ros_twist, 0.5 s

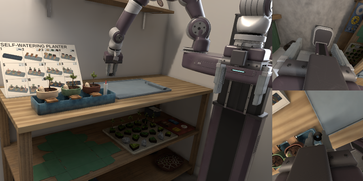R 278 -561 149, -12 -31 -94, -95 30 3, 27. L 379 167 251, 0 0 -100, 0 -100 0, 94. Base. Camera 928 373 380, -65 -71 -27, -75 65 10

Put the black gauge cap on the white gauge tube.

right_twist: {linear: {x: 0.088, y: 0.056, z: -0.011}, angular: {x: -0.10, y: -0.02, z: 0.07}}
right_gripper: {position: 0.021}
left_twist: {linear: {x: 0.001, y: 0.000, z: 0.000}, angular: {x: 0.00, y: 0.00, z: 0.00}}
left_gripper: {position: 0.094}
cmd_vel: {linear: {x: 0.000, y: 0.000}, angular: {z: 0.000}}
